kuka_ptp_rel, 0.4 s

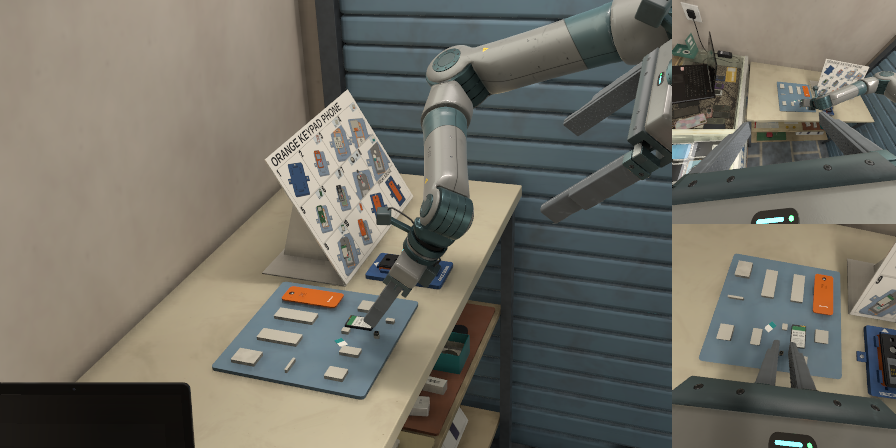R joints 62 49 -96 110 32 -83 -67, 601 -355 907, 40 -35 -85, -64 -77 1, 18. L joints 69 43 -32 133 -91 88 50, 515 111 1360, 38 -65 -66, -61 -71 35, 128. Torso joints 876. Base. Camera 996 878 1757, -24 -86 -46, -95 30 -8

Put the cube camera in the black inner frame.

R: PTP_REL {A1 -0.88, A2 -0.36, A3 -0.10, A4 -1.50, A5 -0.64, A6 1.63, A7 0.11}
